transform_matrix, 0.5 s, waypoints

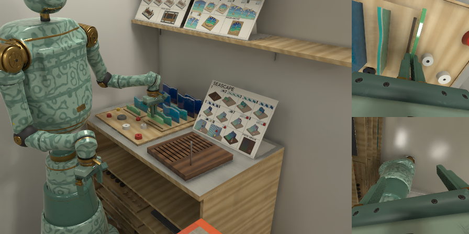R 333 -241 922, 0 0 -100, 0 -100 0, 110. L 304 417 958, 1 0 -100, -50 -87 0, 5. Base. Camera 1010 -1096 1707, -32 85 -41, 93 36 1
right matrix: 1.000 0.000 -0.001 0.333 0.000 -1.000 0.000 -0.241 -0.001 0.000 -1.000 0.922; gripper: 0.110
left matrix: 0.867 -0.498 0.007 0.304 -0.498 -0.867 0.000 0.417 0.006 -0.004 -1.000 0.958; gripper: 0.005
base: 0.000 0.000 0.000

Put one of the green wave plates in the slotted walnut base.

left matrix: 0.862 -0.506 0.008 0.356 -0.506 -0.863 -0.006 0.324 0.010 0.001 -1.000 0.995; gripper: 0.000
